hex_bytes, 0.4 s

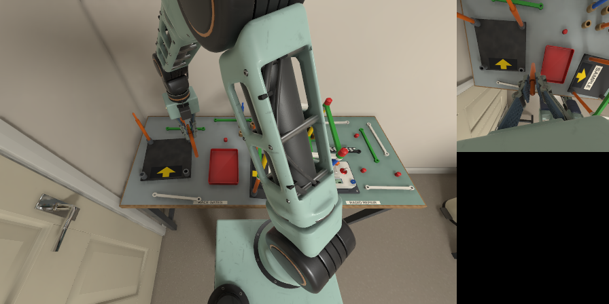R -144 550 436, 0 100 0, 92 0 39, 14. Base. Head 0 57. Camera 808, 0 84 54, 100 0 0

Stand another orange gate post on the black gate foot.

6DF50A950800800800F1D800800800800800
